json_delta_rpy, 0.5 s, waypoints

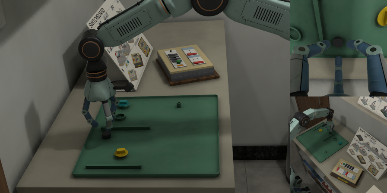R 632 83 58, -1 0 -100, 50 87 -1, 41, tips 0 -28 147, 24 14 147, -25 14 146. Base. Camera 293 1327 770, 15 -88 -45, -99 -12 -9

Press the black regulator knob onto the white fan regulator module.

{"arm": {"position": {"x": 1.1, "y": -0.4, "z": -13.2}, "rotation": {"roll": 0.0, "pitch": -0.1, "yaw": -0.2}, "thumb": {"thumb_x": 0.0, "thumb_y": -0.1, "thumb_z": 0.0}, "index": {"index_x": 0.0, "index_y": -0.2, "index_z": -0.2}, "middle": {"middle_x": 0.6, "middle_y": -0.6, "middle_z": -0.1}}, "base": {"forward": -0.1, "left": -0.1, "turn_left": 0.0}}
